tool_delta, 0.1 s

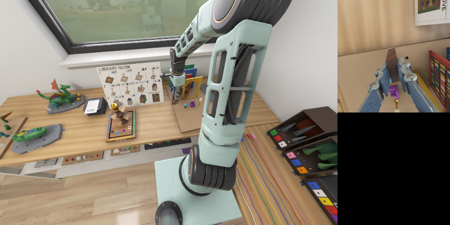R 46 554 524, 0 100 0, -34 0 94, 17. Base. Head -10 55. Camera 1480, 0 82 57, 100 0 0

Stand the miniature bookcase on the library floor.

R538461491501500485492 B500500500
